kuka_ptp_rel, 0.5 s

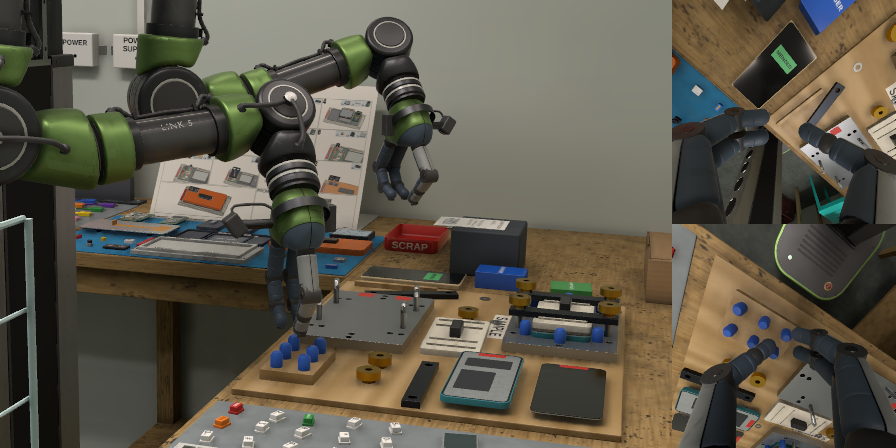R joints -47 -15 111 -40 -101 -87, 321 -68 57, 0 0 -100, -60 80 0, 17, tips 0 -18 145, 12 17 146, -12 17 146. L joints 36 -12 121 41 -100 108, 366 341 129, 0 0 -100, 68 -73 0, 28, tips 0 23 129, 12 -22 130, -12 -22 130. Torso joints 731. Base. Camera 669 -1224 411, -25 95 -20, 97 26 3

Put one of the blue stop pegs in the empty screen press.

R: PTP_REL {A1 0.03, A2 0.11, A3 -3.36, A4 0.36, A5 2.49, A6 2.10}
R: GRIP(9.4)
R: SET_thumb({thumb_x 0.0, thumb_y 5.6, thumb_z -0.2})
R: SET_index({index_x 0.0, index_y -4.3, index_z -0.1})
R: SET_middle({middle_x 0.0, middle_y -4.3, middle_z -0.1})
L: GRIP(28.8)
